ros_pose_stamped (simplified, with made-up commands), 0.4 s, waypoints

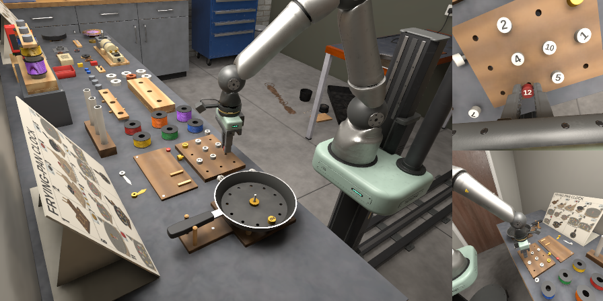R 440 -185 45, 1 0 -100, -25 -97 0, 17. Camera 915 482 600, -48 -67 -57, -84 54 6
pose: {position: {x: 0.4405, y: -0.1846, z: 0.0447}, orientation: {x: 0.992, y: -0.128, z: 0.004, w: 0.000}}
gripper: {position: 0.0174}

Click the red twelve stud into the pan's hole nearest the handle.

pose: {position: {x: 0.4721, y: -0.1287, z: 0.0889}, orientation: {x: 0.991, y: -0.132, z: -0.002, w: -0.001}}
gripper: {position: 0.0003}
